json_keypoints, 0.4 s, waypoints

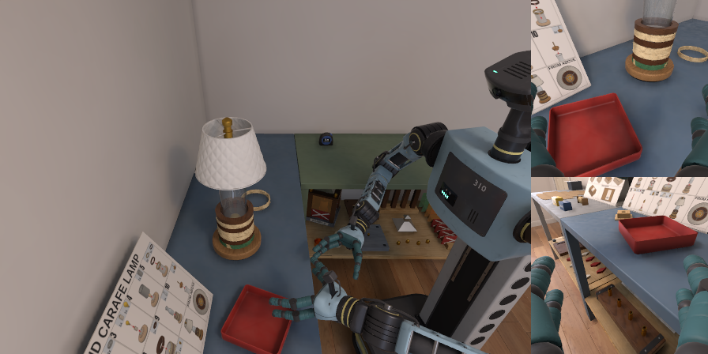R 430 -39 812, 73 66 -18, 67 -74 -1, 112, tips 19 -67 131, 19 67 131, -19 67 131, -19 -67 131. L 598 84 912, 58 -77 -27, -80 -60 -1, 112, tips 19 80 123, 19 -79 123, -19 -79 123, -19 79 123. Base. Camera 755 532 1559, -16 -81 -57, -98 19 -1
{"right": {"points": [342.6, -118.0, 833.9, 385.6, 10.2, 812.5, 474.1, -87.3, 811.5], "thumb": [18.6, -67.0, 130.6], "index": [18.6, 66.6, 130.8], "middle": [-18.6, 66.5, 130.8], "ring": [-18.6, -66.7, 130.8]}, "left": {"points": [528.9, 176.3, 944.3, 545.6, 44.4, 911.6, 651.0, 123.3, 912.3], "thumb": [18.6, 79.5, 122.7], "index": [18.6, -79.3, 122.8], "middle": [-18.6, -79.3, 122.8], "ring": [-18.6, 79.2, 123.0]}, "base": [0.0, 0.0, 0.000]}

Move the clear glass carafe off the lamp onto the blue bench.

{"right": {"points": [383.1, -160.6, 880.8, 456.6, -45.8, 868.9, 519.4, -161.5, 868.9], "index": [18.6, 66.7, 130.8], "middle": [-18.6, 66.7, 130.8], "ring": [-18.6, -66.8, 130.7]}, "left": {"points": [498.8, 140.1, 923.5, 551.4, 14.8, 907.5, 633.0, 118.2, 907.3], "index": [18.6, -79.6, 123.3], "middle": [-18.6, -79.6, 123.3], "ring": [-18.6, 78.7, 123.0]}, "base": [0.2, 0.2, -0.001]}
